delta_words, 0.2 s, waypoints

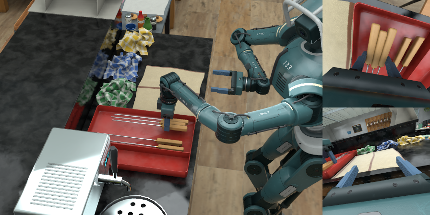R 246 1307 1622, -99 -1 15, 15 0 99, 110. L 41 1315 1364, -1 100 0, -16 0 -99, 52. Base. Camera 1359, 1 67 74, 100 -1 0

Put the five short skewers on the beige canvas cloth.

R right 0 L right 2 up 18 away 1 tipaway 0 close 40 B500500500
